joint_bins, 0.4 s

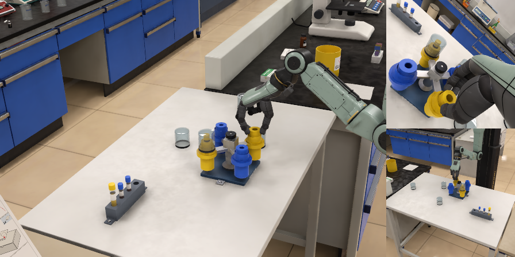R joints -9 -7 129 12 -87 -18, 473 126 965, 0 0 -100, 87 50 0, 27, tips 19 32 149, 31 77 150, 9 79 150, -13 51 67. Torso joints 741. Base. Camera -545 1249 1755, 68 -58 -46, -66 -75 -3

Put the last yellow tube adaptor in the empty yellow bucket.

128 127 125 128 131 127 26 128 125 130 128 129 128 128 130 129 128 128 128 128 128 128 128
